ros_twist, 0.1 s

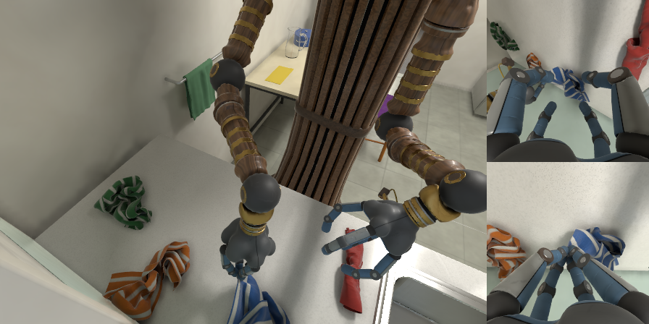R 764 111 1012, 28 3 -96, 56 81 18, 0, tips 0 -10 181, 11 1 184, 0 9 183, -12 -3 181. L 597 286 1109, 44 -47 -76, -71 33 -62, 79, tips 0 49 179, 50 0 179, 0 -50 179, -49 0 179. Camera 936 250 1701, -53 -40 -75, -61 79 0

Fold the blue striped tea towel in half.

right_twist: {linear: {x: -0.020, y: -0.016, z: 0.167}, angular: {x: -0.14, y: -0.30, z: 0.40}}
right_gripper: {position: 0.000}
right_thumb: {thumb_x: 0.000, thumb_y: 0.000, thumb_z: 0.000}
right_index: {index_x: 0.000, index_y: 0.000, index_z: 0.000}
right_middle: {middle_x: 0.000, middle_y: 0.000, middle_z: 0.000}
right_ring: {ring_x: 0.000, ring_y: 0.000, ring_z: 0.000}
left_twist: {linear: {x: 0.000, y: 0.000, z: 0.000}, angular: {x: 0.00, y: 0.00, z: 0.00}}
left_gripper: {position: 0.079}
left_thumb: {thumb_x: 0.000, thumb_y: 0.000, thumb_z: 0.000}
left_index: {index_x: 0.000, index_y: 0.000, index_z: 0.000}
left_middle: {middle_x: 0.000, middle_y: 0.000, middle_z: 0.000}
left_ring: {ring_x: 0.000, ring_y: 0.000, ring_z: 0.000}
